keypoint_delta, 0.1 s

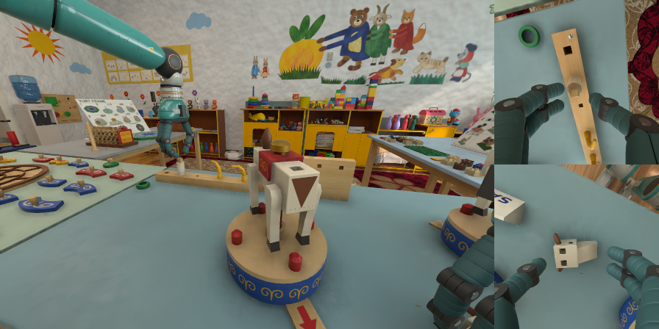R 228 182 101, 0 100 0, -98 0 -20, 74, tips 0 -46 146, 12 45 147, -12 45 147. L -206 136 517, 0 100 -1, 50 1 87, 29, tips 0 24 145, 12 -23 146, -12 -23 146. Base. Head 25 19. Camera 238, 0 33 94, 100 0 0

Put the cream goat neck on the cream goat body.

R500500500504500501496500499t500499500i500501500m500501500 L501507500502500504498500496t500500500i500500500m500500500 B500500500
